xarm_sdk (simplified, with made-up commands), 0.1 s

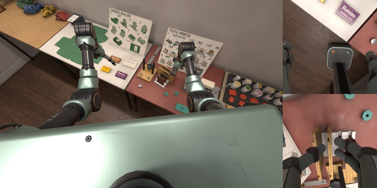R 554 -310 148, 0 0 -100, -71 71 0, 15, tips 0 -17 145, 12 15 147, -12 15 147. L 589 194 266, 0 0 -100, 0 -100 0, 126, tips 0 75 145, 12 -74 147, -12 -74 147. Base. Camera 113 -7 832, 39 -4 -92, -11 -99 0
right.set_servo_cartesian([553.5, -310.2, 148.0, -179.8, 0.0, -135.0])
right.set_gripper_position(100)
right.move_thumb(0.0, -16.5, 145.3)
right.move_index(11.5, 15.5, 146.7)
right.move_middle(-11.5, 15.3, 146.5)
left.set_servo_cartesian([589.1, 193.7, 265.9, -180.0, 0.1, 0.0])
left.set_gripper_position(850)
left.move_thumb(0.0, 75.1, 145.4)
left.move_index(11.5, -74.1, 146.5)
left.move_middle(-11.5, -74.1, 146.5)
base.move(0.0, 0.0, 0.0)

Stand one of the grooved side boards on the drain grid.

right.set_servo_cartesian([553.8, -310.5, 144.8, -179.8, -0.1, -135.0])
right.set_gripper_position(101)
right.move_thumb(0.0, -17.0, 145.8)
right.move_index(11.5, 14.9, 146.6)
right.move_middle(-11.5, 14.8, 146.2)
left.set_servo_cartesian([589.3, 193.7, 265.6, -179.9, 0.1, 0.0])
base.move(0.0, -0.1, 0.0)
